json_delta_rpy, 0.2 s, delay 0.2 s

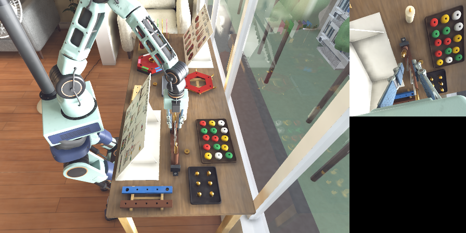R 400 -193 160, 0 0 -100, 93 -37 0, 30. Base. Camera 140 -758 921, 27 60 -75, 92 -39 2

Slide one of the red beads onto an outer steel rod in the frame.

{"arm": {"position": {"x": 18.0, "y": -11.0, "z": 10.4}, "rotation": {"roll": 0.2, "pitch": 0.2, "yaw": -6.3}, "grip": 0.28}}
